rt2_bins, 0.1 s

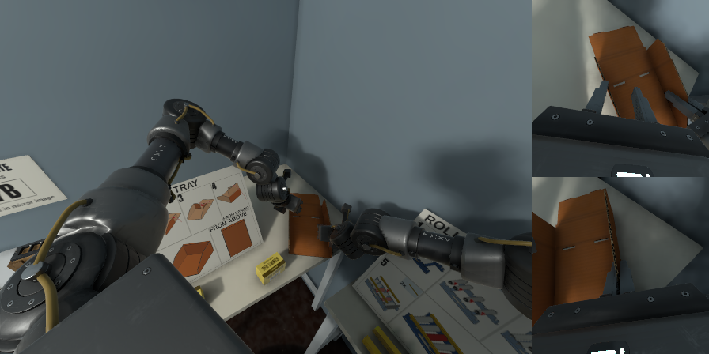R 599 132 27, 58 37 -73, 53 -85 0, 3. L 577 275 81, 60 -7 -80, -3 -100 7, 43. Base. Head 38 38. Camera 118 53 606, 63 48 -61, 61 -79 0

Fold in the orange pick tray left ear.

0 127 130 128 128 128 129 254 128 138 130 131 141 123 204 128 128 128 128 128
